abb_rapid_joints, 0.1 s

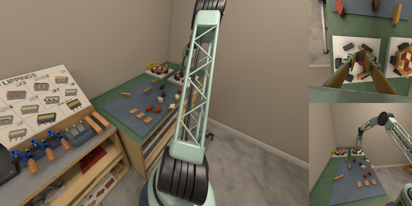R joints 68 47 65 10 66 -157, 447 -884 130, 16 2 -99, 98 -9 16, 35. Torso joints 23. Base. Head -52 41. Camera 32 144 601, 47 -59 -66, -79 -62 0
MoveAbsJ [67.9,47.4,64.5,10.0,65.9,-156.7], vmax, fine, tool0;
g_MoveTo 35.0;
Set_torso [22.8];
Set_base [0.0,0.0,0.0];
Set_head [-51.9,41.0];

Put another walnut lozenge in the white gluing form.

MoveAbsJ [68.6,49.0,62.2,11.0,65.4,-161.9], vmax, fine, tool0;
g_MoveTo 29.4;
Set_base [-0.1,0.1,0.0];
